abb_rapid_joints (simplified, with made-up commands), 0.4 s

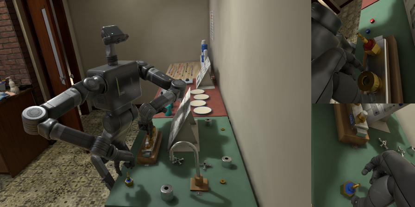R joints 45 85 -71 109 116 -50 -74, 313 -340 86, 0 0 -100, 19 98 0, 31, tips 15 15 124, 15 78 125, 6 43 74, -10 40 66, -21 39 60. L joints 71 -2 -95 93 -77 105 62, 232 -38 109, 0 0 -100, 79 -61 0, 31, tips 15 -15 124, 15 -78 125, 6 -44 74, -10 -40 66, -21 -39 60. Torso joints 374. Base. Camera 978 -911 747, -57 74 -36, 81 57 -11
T_ROB_R: MoveAbsJ [45.2,84.5,-71.0,108.8,116.0,-50.0,-74.2], v10, fine, tool0;
T_ROB_R: g_MoveTo 30.6;
T_ROB_R: Set_thumb [14.5,15.2,124.1];
T_ROB_R: Set_index [15.2,78.3,125.1];
T_ROB_R: Set_middle [6.0,43.3,74.3];
T_ROB_R: Set_ring [-9.7,40.2,65.8];
T_ROB_R: Set_little [-21.5,38.6,59.9];
T_ROB_L: MoveAbsJ [71.3,-2.2,-95.2,92.8,-77.0,105.5,62.3], v10, fine, tool0;
T_ROB_L: g_MoveTo 31.0;
T_ROB_L: Set_thumb [14.8,-15.0,124.3];
T_ROB_L: Set_index [14.8,-78.4,125.2];
T_ROB_L: Set_middle [6.1,-43.6,73.9];
T_ROB_L: Set_ring [-9.9,-40.2,65.8];
T_ROB_L: Set_little [-21.5,-38.7,59.9];
Set_torso [374.3];
Set_base [0.0,0.0,0.0];

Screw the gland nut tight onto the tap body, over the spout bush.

T_ROB_R: MoveAbsJ [45.2,84.6,-70.9,108.8,116.1,-50.1,-74.2], v10, fine, tool0;
T_ROB_R: g_MoveTo 30.9;
T_ROB_R: Set_thumb [14.6,15.0,124.1];
T_ROB_R: Set_index [14.4,78.8,125.1];
T_ROB_R: Set_middle [6.0,43.4,73.8];
T_ROB_R: Set_ring [-9.8,40.2,65.5];
T_ROB_R: Set_little [-21.3,38.6,59.9];
T_ROB_L: MoveAbsJ [69.4,12.5,-91.1,101.1,-74.4,81.7,98.6], v150, fine, tool0;
T_ROB_L: g_MoveTo 23.8;
T_ROB_L: Set_thumb [14.8,-20.0,124.3];
T_ROB_L: Set_index [14.8,-73.4,125.2];
T_ROB_L: Set_middle [5.8,-43.6,73.3];
T_ROB_L: Set_ring [-9.9,-40.2,65.1];
T_ROB_L: Set_little [-21.3,-38.6,59.9];
